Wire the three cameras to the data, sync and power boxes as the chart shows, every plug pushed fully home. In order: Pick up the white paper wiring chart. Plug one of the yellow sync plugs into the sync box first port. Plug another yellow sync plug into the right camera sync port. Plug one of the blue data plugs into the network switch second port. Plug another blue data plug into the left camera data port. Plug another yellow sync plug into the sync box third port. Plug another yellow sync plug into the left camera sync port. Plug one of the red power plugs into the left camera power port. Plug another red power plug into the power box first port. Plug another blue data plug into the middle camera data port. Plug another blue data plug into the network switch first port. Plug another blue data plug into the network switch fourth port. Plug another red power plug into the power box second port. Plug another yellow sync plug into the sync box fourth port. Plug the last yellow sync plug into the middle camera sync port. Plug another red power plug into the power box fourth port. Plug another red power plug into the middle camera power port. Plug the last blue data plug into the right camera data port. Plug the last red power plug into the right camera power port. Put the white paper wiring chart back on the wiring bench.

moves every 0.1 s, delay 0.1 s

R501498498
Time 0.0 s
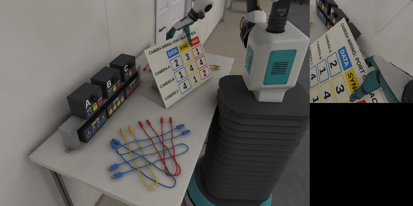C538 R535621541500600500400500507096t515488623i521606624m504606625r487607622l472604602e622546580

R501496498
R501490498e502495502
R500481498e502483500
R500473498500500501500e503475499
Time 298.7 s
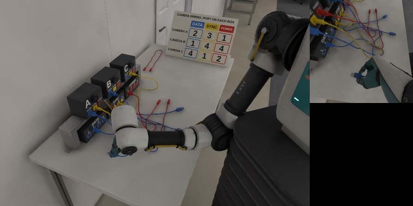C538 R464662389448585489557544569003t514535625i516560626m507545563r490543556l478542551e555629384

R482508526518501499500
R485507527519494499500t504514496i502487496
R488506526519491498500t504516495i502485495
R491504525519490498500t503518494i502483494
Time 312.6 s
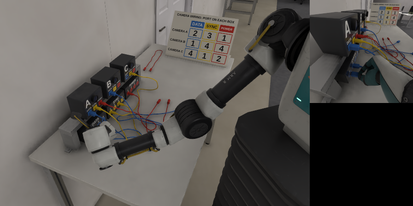C538 R443669414452583528551501586000t513546623i516557625m506544571r490541563l479539557e533616385

R498499504
R501499504
R505499504
R508498503t502504499
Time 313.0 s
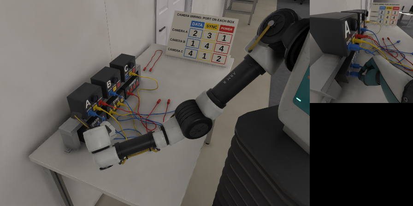C538 R443669415451583527550501587000t514546623i516556625m506544571r490541563l479539557e535617385

Rt502499500i501498499m500500501r500500501
R506499501t501492500i499505500m500500502r500500502l500500502
Rt501487500i499509501m500500502
Rt500486501i498510502m500500502r500500502
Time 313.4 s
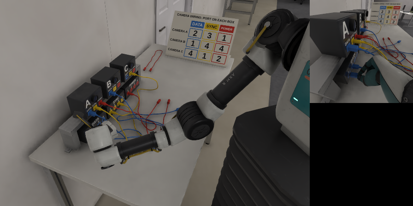C538 R444669415450582527550502587000t515541624i516556624m506544572r490541564l479539558e537619386

Ri499505501l500500501
Rt500496500
hold
Rt500501500
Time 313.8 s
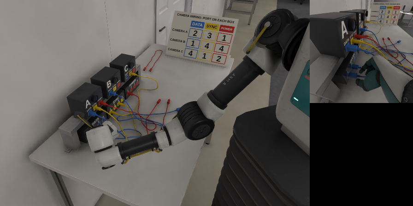C538 R444669415450582527550501587009t515529624i515563625m506544574r490541566l479539560e537619386

R503500500
R503502500
R502502499
hold
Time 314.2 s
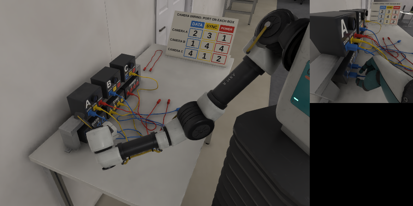C538 R444670415450582527550501587009t515530625i515563625m506544574r490541566l479539560e537619386

R503498500
hold
hold
hold
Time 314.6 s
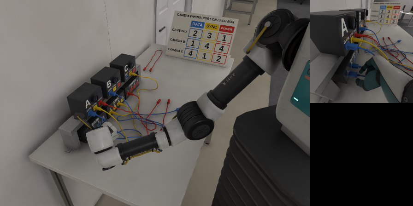C538 R444670415450582527550502587009t515530625i515563625m506544574r490541566l479539560e537619386

R503499500
Rt500505500i501495500
hold
Rt500505500i501495500
R503498500t500505500i500495500
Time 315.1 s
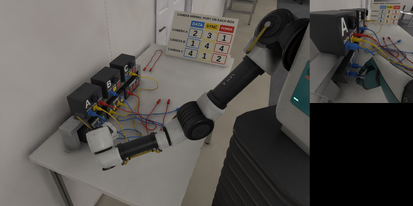C538 R444670415450582527550502587002t515535625i516558626m506544574r490541566l479539560e537619386

Rt500505500i500495500
Rt500505500i500494500
Rt500503499i500498499
Rt501510497i502489496r500500499l500500499
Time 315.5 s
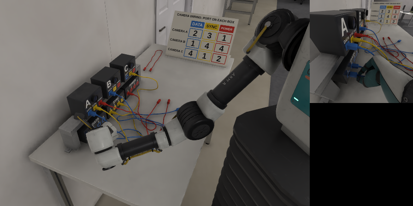C538 R444670415450582527550501587000t515538625i516555627m506544574r490541566l479539560e537619386

Rt502518494i504480493m500500497r500500497l500500497
Rt502524491i504477490l501500497
Rt502524491m500500497r500500497
Rm500500497r500500497l501501498
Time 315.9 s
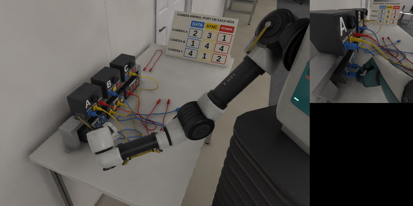C538 R444670415450582527550502587000t515539625i519554626m506544571r490541563l479539557e537619386

Ri502477490m500500497l501500498
Rm500500497r500500497l500500498
Rm500500497r500500497l500500498
hold
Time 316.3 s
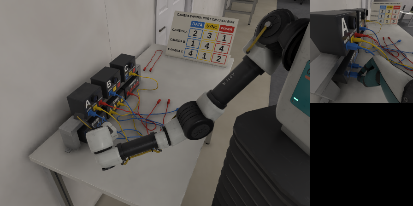C538 R444670415450582527550502587000t513540625i516554626m506544567r491540559l479540554e537619386

Rm500500497r499501497l500501498
hold
R503497499
R503496499m500501498r500501499l500501499
R502496498
hold
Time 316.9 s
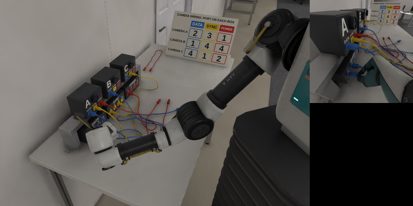C538 R444670415450582527550501587000t513540625i516554626m506545563r490542556l478541551e537619386

R502497499r500501499
hold
R503497500
hold
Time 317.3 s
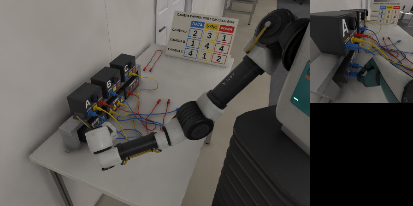C538 R443670415450582527550501587000t513540625i516554626m506545563r490542556l478542551e537618386

hold
R501498501t505527489i506472487
R500498501t507538480i509461477m500500501
R499497501t508541476i510458473
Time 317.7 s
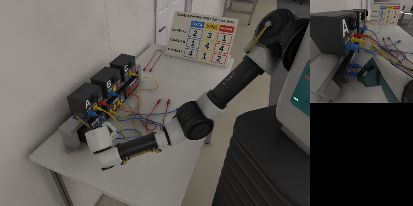C538 R443670415450582527550501587000t513541625i516555626m506545563r490543556l478542551e536618386

R498497502t508541476i510457473
R498497502m500500499
Rt510532480i508464475
Ri508465476
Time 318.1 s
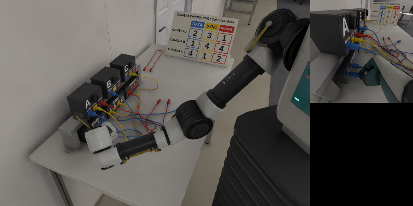C538 R443671416451583527550501587000t509550621i517547624m506545563r490543556l478542551e535617386

hold
R498493500
hold
R498493501
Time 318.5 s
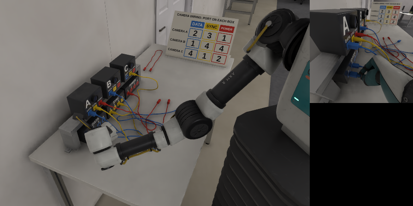C538 R443671415451583527550501587000t508551620i517547624m506545563r490543556l478542551e535617385

R498494502
hold
hold
hold
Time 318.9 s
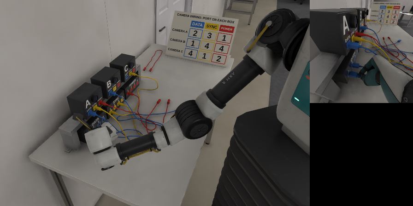C538 R443671416451583527550501587000t508551620i518546624m506545563r490543556l478542551e535617386

hold
hold
R498494502t512529482
R498494502
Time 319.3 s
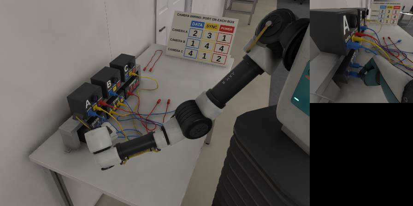C538 R443672416451583527550501587000t508552620i518545623m506545563r490543556l478542551e535617386

R498494502
hold
hold
hold
R498493502
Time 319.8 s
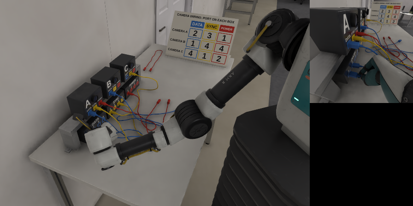C538 R443672416451583527550501587000t508552620i518545623m506546563r490543556l478542551e535617386

R498494502
hold
Rt511527483
Ri507469478
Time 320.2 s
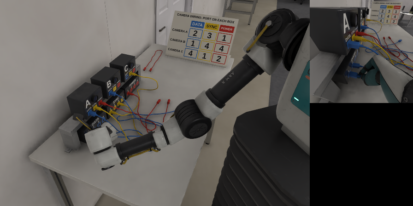C538 R443672416451583527550501587000t509553619i518544623m506546563r490543556l478542551e535617386

hold
hold
R498494502
hold
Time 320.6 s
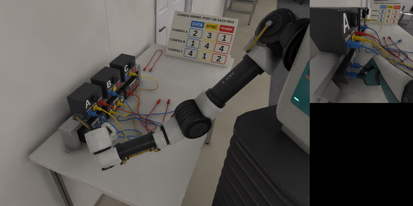C538 R443672416451583527550501587000t509553619i518544623m506546563r490543556l478542551e535617386

R498494502
hold
hold
R498494502
R497495503
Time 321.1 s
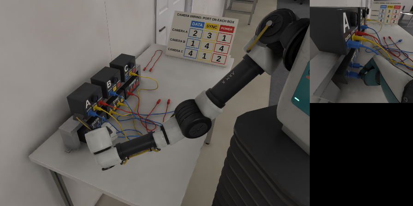C538 R443672417451583527550501587000t509553619i518543623m506546563r490543556l478542551e535617386

hold
hold
hold
R498495502
R497495503
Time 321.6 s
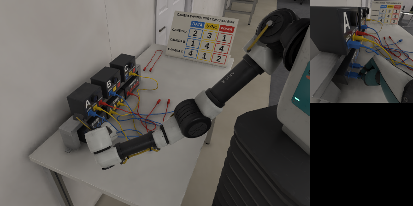C538 R443673417451583527550501587000t509553619i518543623m506546563r490543556l478542551e534617386

hold
hold
hold
R500494501
R501494500t511526484i507471479
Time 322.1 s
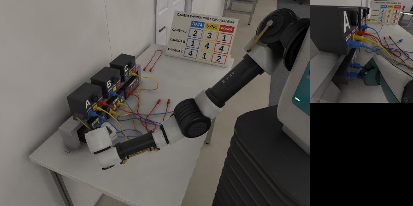C538 R443673417451583527550501587000t509553619i518543622m506546563r490543556l478542551e534617386

R502494500t509515492i504481488m500499503r500499502l500500501
Rt507494501i499503499r500498506l501498505
Rt505478505i497520503m500498510
Rt506475505i497523503m500499506l501498506
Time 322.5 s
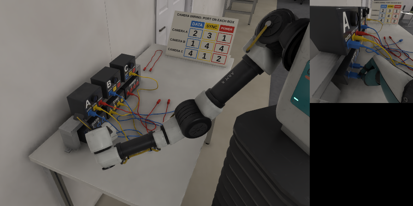C538 R443673417451583527550502587000t508552618i518544622m506545565r490541560l479540554e535617386

Rt508473506i497523504r500500502
Rt509480503i498512502m500500502r500500502
Rt506490502i499504501m500500502r500500502l500500502
Rt501501501m500500502r500500502l500500501
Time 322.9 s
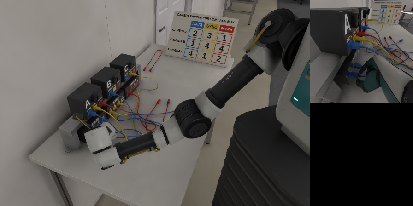C538 R442672417450582527549502587016t517523625i515563625m506544571r490540563l479539559e535617386

R507494500t498507500m500500502r500500502
R510489498i499503501r500500502
R517484493
R523483489t499502499i500499500
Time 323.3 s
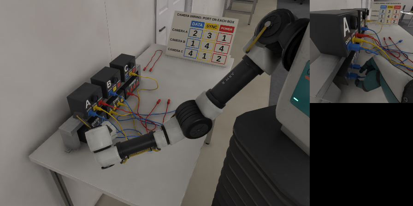C538 R444669416450582527550502587012t516528625i515566626m507544574r490540566l479539559e538620387

R526486488
R524491489
R516496493
R508498497
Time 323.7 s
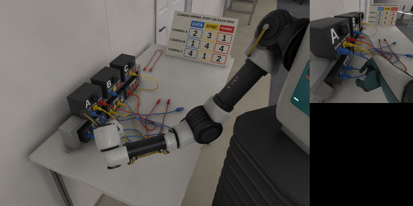C538 R453665412450582527549502587010t515529624i515565626m507544574r490540566l479539559e546625386

R503499499
hold
hold
hold
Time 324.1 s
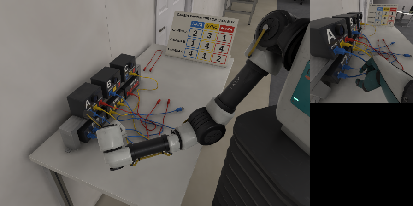C538 R453665412450582527550502587010t515529624i515565626m507544574r490540566l479539559e547625386

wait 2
R512498496498500496500t500499501i500501500
R523497493497499491500
R533495490495497487500t500499500
R537494489495495485500
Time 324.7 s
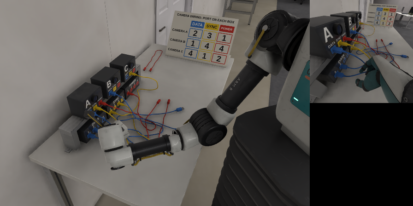C538 R459664410456587524549500587012t515528625i515565626m507544574r490540566l479539559e551627386

R536494492495491485500
R532495495496487485500
R528495498496484487500
R524495499497483489500
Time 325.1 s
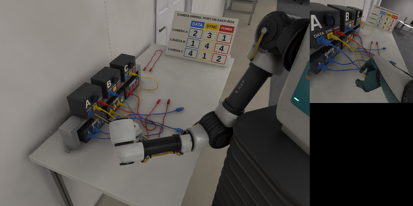C538 R473662406474596512533498594012t515528624i515565626m507544574r490540566l479539559e559630387

R521496501497482491500
R518495502497482491500
R516495504496482492500
R514495504496482492500
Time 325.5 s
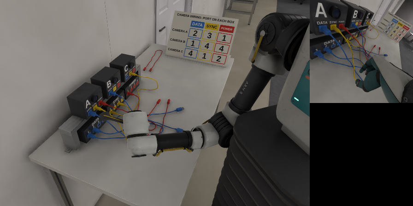C538 R481661407484599502509500600012t515528624i515565626m507544574r490540566l479539559e567633391

R513495505496481492500
R512495505497481493500
R511495506497481493500
R510495505496481493500
